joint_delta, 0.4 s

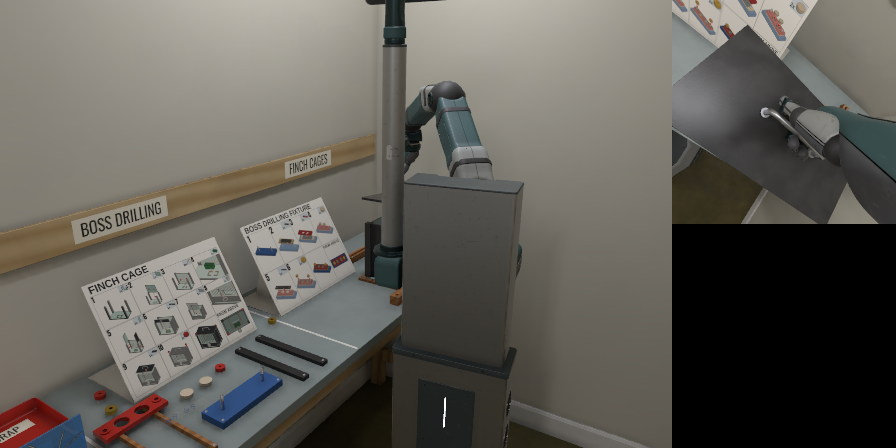R joints -34 42 71 67 -41, 532 309 313, -15 -58 -80, 21 78 -59, 0, tips 63 97 79, 22 58 89, 5 58 90. Torso joints 740. Base. Camera -1235 -265 798, 85 43 -31, 44 -90 -2

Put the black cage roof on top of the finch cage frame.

R501519483500471500t499501500i500500500m500500501
